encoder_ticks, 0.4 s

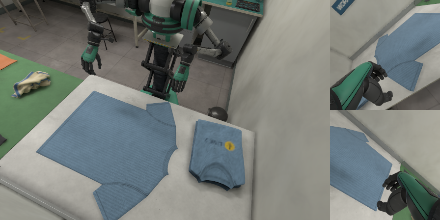R joints 96 50 -93 100 -118 67 -124, 575 -179 235, -1 0 -100, 100 0 -1, 42, tips 15 19 124, 21 75 126, 4 75 125, -12 76 122, -27 78 109. L joints 15 59 -9 127 45 -81 37, 451 280 194, 0 0 -100, -100 0 0, 42, tips 15 -18 124, 21 -75 125, 4 -75 125, -12 -76 122, -27 -78 109. Torso joints 307. Base. Camera 1102 418 856, -56 -16 -81, -37 92 7
3142,2616,992,3186,702,2807,641,42,15,19,124,21,75,126,4,75,125,-12,76,122,-27,78,109,2219,2721,1943,3498,2559,1125,2463,42,15,-18,124,21,-75,125,4,-75,125,-12,-76,122,-27,-78,109,307,0,0,2048

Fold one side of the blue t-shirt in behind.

3072,2653,968,3125,669,2696,591,42,15,18,124,21,75,125,4,75,125,-12,76,122,-27,78,110,2224,2661,1855,3453,2460,1172,2472,42,15,-18,124,21,-75,125,4,-75,125,-12,-75,122,-27,-78,110,307,0,0,2048
